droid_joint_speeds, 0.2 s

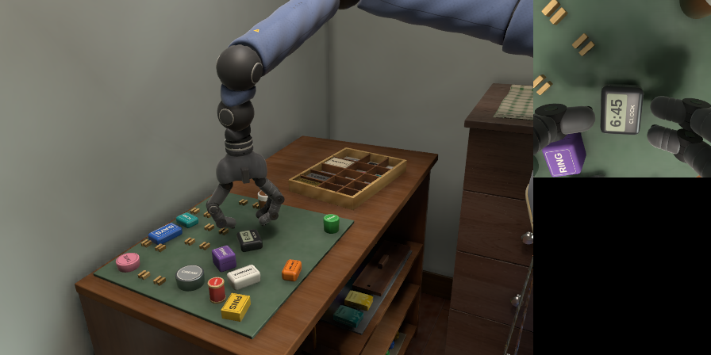R joints 105 15 -112 98 -71 12 -44, 749 33 60, 0 -1 -100, -81 -58 1, 50, tips 0 -37 160, 15 35 161, -15 36 161. Torso joints 587. Camera 322 902 597, 36 -84 -40, -93 -36 -7

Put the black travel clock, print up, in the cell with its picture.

[-0.06, -0.01, -0.02, -0.01, 0.03, -0.05, 0.00, 0.67, 0.000, 0.000, 0.000, 0.000, 0.000, 0.000, 0.000, 0.000, 0.000, 0.000]
